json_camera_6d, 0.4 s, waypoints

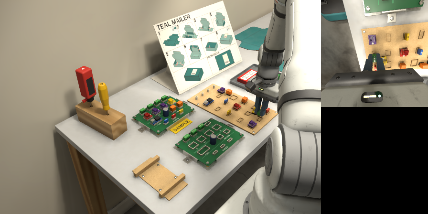R 357 16 1095, 4 80 59, -69 -40 59, 11. Base. Camera 715, -4 -81 -59
{"arm": {"position": [0.357, 0.016, 1.095], "rotation": [-0.718, 0.435, -0.544, -0.695, -0.404, 0.595], "gripper": 0.011}, "base": [0.000, 0.000, 0.000]}

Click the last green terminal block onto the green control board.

{"arm": {"position": [0.294, -0.004, 1.070], "rotation": [-0.718, 0.435, -0.544, -0.695, -0.404, 0.594], "gripper": 0.000}, "base": [0.000, 0.000, 0.000]}
